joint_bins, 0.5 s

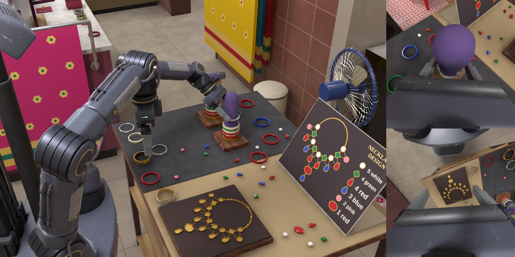R joints -35 18 24 81 -18 99 59, 309 11 402, 0 0 -100, 0 100 0, 110. L joints 35 47 -5 53 38 58 89, 640 492 144, 61 -38 -69, -53 -85 0, 70. Torso joints 523. Base. Camera 340 -945 1093, 8 82 -57, 99 -12 -2

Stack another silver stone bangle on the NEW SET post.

128 128 128 128 128 128 128 255 132 137 130 129 131 121 119 201 128 128 128 128
